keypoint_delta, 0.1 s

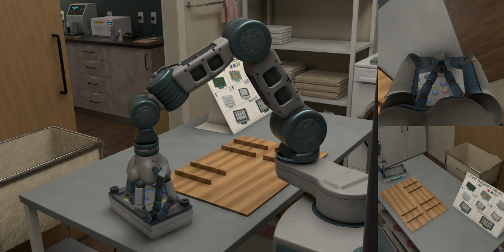R -121 561 1014, 0 100 0, -93 0 36, 31, tips 0 -25 157, 25 0 157, 0 25 158, -25 0 157. Base. Camera 634, -2 32 95, 100 5 0

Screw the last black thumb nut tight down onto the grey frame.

R500500500498500526501500473t500501500i500500500m500500500r500500500 B500500500
